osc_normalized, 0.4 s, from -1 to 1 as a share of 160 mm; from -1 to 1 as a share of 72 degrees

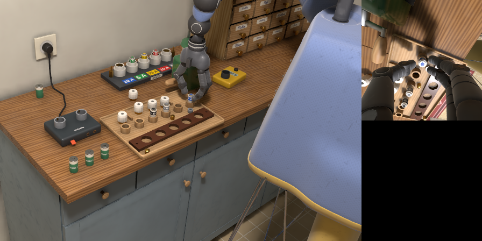R 507 -66 927, 0 0 -100, -100 -4 0, 28, tips 0 -26 177, 15 25 179, -15 24 178. Camera -201 1221 1817, 41 -71 -57, -83 -55 9

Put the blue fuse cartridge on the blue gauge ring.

[0.001, 0.000, -0.060, 0.000, 0.000, 0.000, 0.63, 0.000, 0.000, 0.000, 0.000, 0.000, 0.000, 0.000, 0.000, 0.000]
